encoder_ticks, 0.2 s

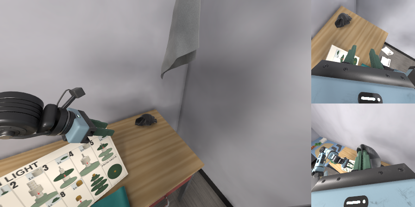R joints 138 33 -63 59 -59 79 -12, 477 -155 1625, 45 82 -36, 88 -48 0, 2. L joints 120 63 -98 138 -97 52 32, 385 141 1166, 44 -52 -73, -76 -65 0, 40. Torso joints 508. Base. Head -6 34. Camera 113 -9 1451, 82 -8 -57, -10 -100 0
3615,2421,1333,2715,1375,2951,1908,2,3417,2766,936,3613,947,2641,2410,40,508,0,0,2048,1984,2440

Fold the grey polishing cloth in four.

3615,2421,1333,2715,1375,2951,1907,0,3417,2766,937,3613,947,2641,2410,40,508,0,0,2048,1984,2440
